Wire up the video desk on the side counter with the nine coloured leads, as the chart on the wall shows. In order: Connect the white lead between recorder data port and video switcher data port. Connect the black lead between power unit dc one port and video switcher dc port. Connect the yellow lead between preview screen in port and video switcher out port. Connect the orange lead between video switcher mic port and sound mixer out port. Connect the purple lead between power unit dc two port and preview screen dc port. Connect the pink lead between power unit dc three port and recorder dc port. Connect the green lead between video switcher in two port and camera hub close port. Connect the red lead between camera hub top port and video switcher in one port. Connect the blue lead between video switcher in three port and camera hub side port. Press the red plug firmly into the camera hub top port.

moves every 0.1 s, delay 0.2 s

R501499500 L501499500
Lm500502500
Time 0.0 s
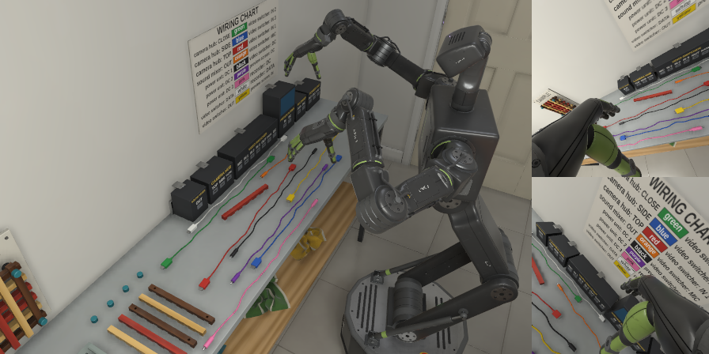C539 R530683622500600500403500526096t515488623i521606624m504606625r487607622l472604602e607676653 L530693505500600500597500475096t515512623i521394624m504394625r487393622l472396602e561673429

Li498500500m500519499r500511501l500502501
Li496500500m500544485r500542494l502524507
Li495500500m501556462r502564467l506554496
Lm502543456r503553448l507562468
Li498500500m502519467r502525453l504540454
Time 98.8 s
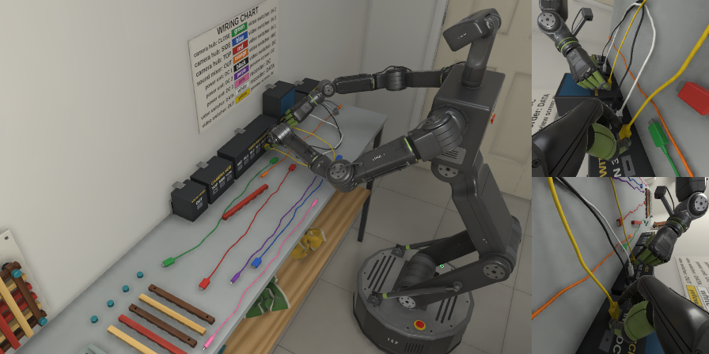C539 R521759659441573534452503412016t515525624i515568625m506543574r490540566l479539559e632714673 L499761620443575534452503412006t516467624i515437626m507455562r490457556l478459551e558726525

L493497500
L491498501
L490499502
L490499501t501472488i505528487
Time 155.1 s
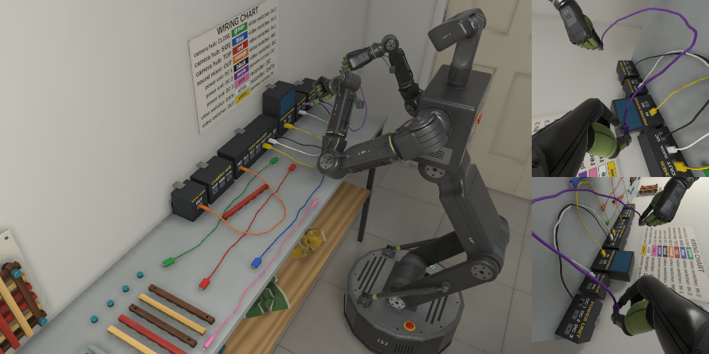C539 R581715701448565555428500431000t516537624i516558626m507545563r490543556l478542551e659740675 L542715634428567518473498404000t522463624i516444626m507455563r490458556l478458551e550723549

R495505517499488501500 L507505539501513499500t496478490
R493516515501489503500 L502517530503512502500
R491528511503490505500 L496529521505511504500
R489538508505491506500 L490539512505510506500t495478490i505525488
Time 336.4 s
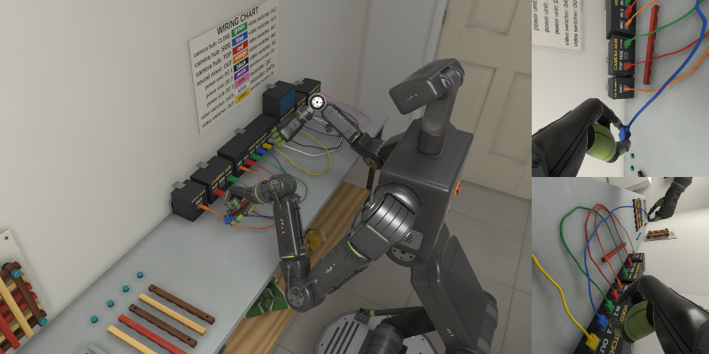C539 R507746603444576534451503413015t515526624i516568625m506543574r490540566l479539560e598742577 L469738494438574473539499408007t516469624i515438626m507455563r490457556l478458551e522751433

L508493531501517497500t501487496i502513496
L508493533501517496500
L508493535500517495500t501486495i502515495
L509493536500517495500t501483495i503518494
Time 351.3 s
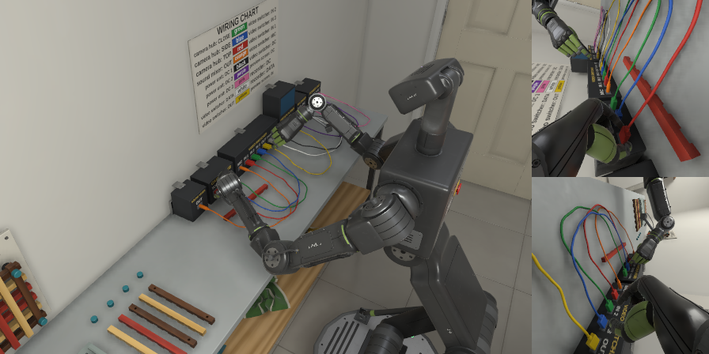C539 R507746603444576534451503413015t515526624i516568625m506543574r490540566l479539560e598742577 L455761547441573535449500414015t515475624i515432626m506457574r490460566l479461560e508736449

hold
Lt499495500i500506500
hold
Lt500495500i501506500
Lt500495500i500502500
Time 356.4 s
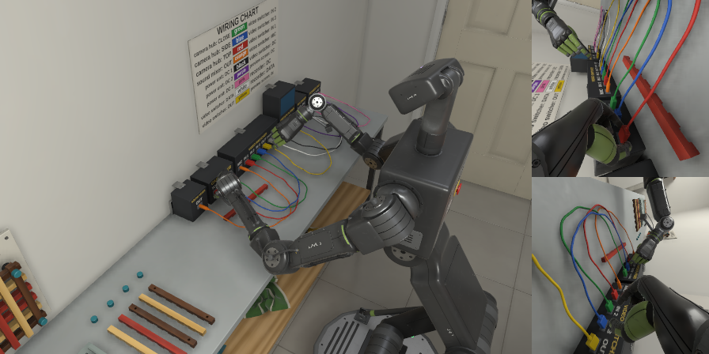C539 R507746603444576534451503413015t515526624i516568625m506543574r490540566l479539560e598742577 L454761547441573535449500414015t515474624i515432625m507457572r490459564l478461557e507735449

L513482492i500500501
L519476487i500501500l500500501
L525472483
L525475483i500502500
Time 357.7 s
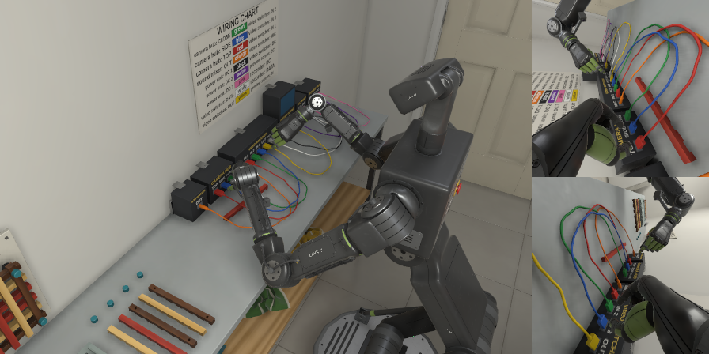C539 R507746603444576534451503413015t515526624i516568625m506543574r490540566l479539560e599742577 L469746539441573535449500414015t515474624i515432626m507457574r490460566l479461559e507737439

R522473486t500496500e505501501 L522474486t500504500
R525470485499500500500 L525471485
R524472485 L524471485
R518478488 L518477489
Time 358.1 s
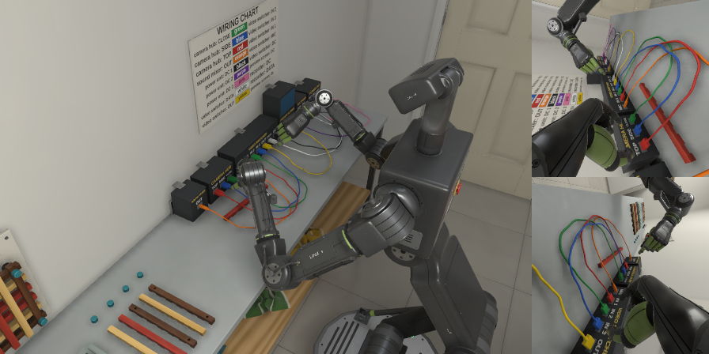C539 R514736598444576534451503413032t515514624i515579625m506543574r490540566l479539560e602743578 L476737534441572535449500414032t515486624i515421625m507457574r490460566l479461559e507737436

R512485492 L512486493
L505493496
R501497499
hold
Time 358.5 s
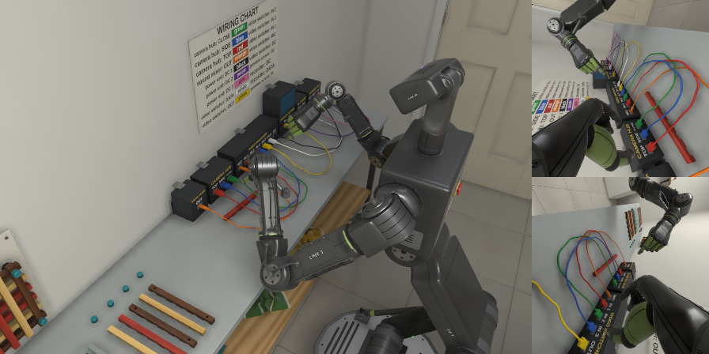C539 R522728594444576534451502413032t515514624i515579625m506543574r490540566l479539560e603742579 L483729530441572535449500414032t515486624i515421625m507457574r490460566l479461559e505735435

L501499499
hold
hold
R501499499
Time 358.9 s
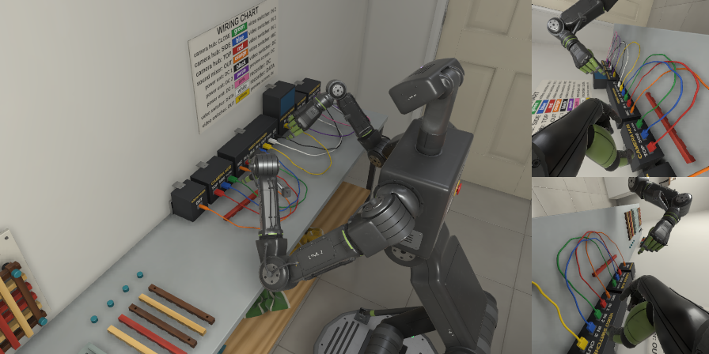C539 R521728594444576533451502413032t515514624i515579625m506543574r490540566l479539560e603742579 L483728530441573535449500414032t515486624i515421625m507457574r490460566l479461559e505735435

hold
hold
hold
hold
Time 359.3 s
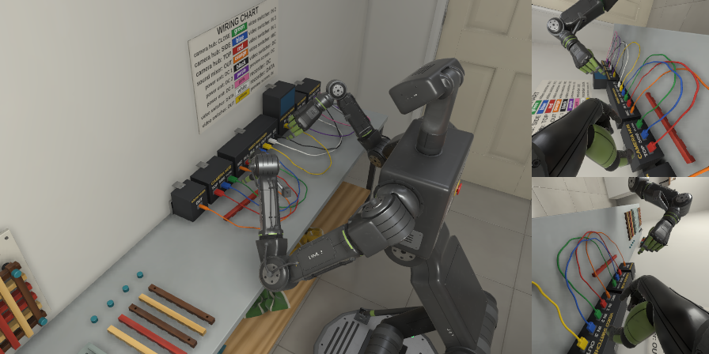C539 R521728594444576533451502413032t515514624i515579625m506543574r490540566l479539560e603742579 L483728530441573535449500414032t515486624i515421625m507457574r490460566l479461559e505735435

hold
hold
hold
hold
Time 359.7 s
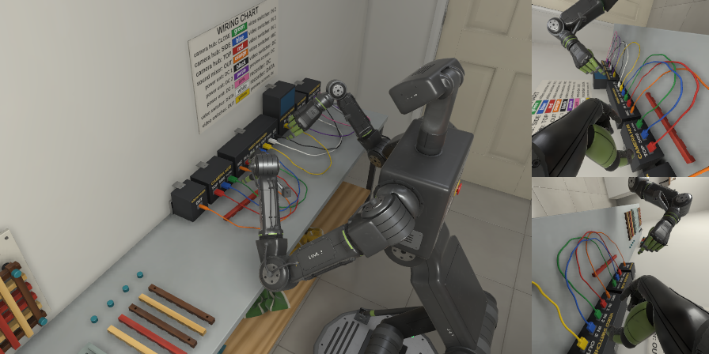C539 R521728594444576533451502413032t515514624i515579625m506543574r490540566l479539560e603742579 L483728530441573535449500414032t515486624i515421625m507457574r490460566l479461559e505735435

done
